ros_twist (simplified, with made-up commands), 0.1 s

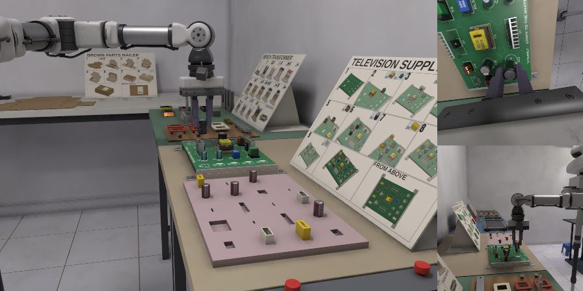R 627 342 92, 1 -1 -100, -96 -27 0, 23. Base. Camera 659 -623 279, 1 97 -25, 100 -1 0

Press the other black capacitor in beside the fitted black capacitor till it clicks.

twist: {linear: {x: -0.004, y: 0.004, z: -0.079}, angular: {x: 0.04, y: -0.01, z: -0.07}}
gripper: {position: 0.000}
cmd_vel: {linear: {x: 0.000, y: 0.000}, angular: {z: 0.00}}
